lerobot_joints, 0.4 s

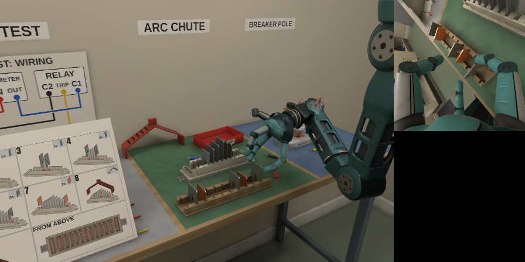R joints 38 -1 124 94 -105 122, 375 35 957, 28 66 -70, -27 -65 -71, 72, tips 0 -44 152, 38 22 152, -38 22 152. Torso joints 666. Base. Camera 41 744 1361, 57 -73 -38, -79 -62 -1
{"j1.pos": 37.5, "j2.pos": -1.4, "j3.pos": 123.6, "j4.pos": 93.9, "j5.pos": -104.8, "j6.pos": 122.2, "grip.pos": 49, "thumb_x.pos": 0.0, "thumb_y.pos": -44.1, "thumb_z.pos": 152.0, "index_x.pos": 38.4, "index_y.pos": 22.2, "index_z.pos": 152.2, "middle_x.pos": -38.2, "middle_y.pos": 22.0, "middle_z.pos": 152.3, "t1.pos": 666.2, "forward.pos": 0.0, "left.pos": 0.0, "turn_left.pos": 0.0}

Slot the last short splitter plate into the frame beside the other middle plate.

{"j1.pos": 37.5, "j2.pos": -2.0, "j3.pos": 122.2, "j4.pos": 93.2, "j5.pos": -105.0, "j6.pos": 120.1, "grip.pos": 48, "thumb_x.pos": 0.0, "thumb_y.pos": -44.3, "thumb_z.pos": 152.0, "index_x.pos": 38.6, "index_y.pos": 22.0, "index_z.pos": 152.2, "middle_x.pos": -38.4, "middle_y.pos": 21.9, "middle_z.pos": 152.2, "t1.pos": 666.2, "forward.pos": 0.0, "left.pos": 0.0, "turn_left.pos": 0.0}
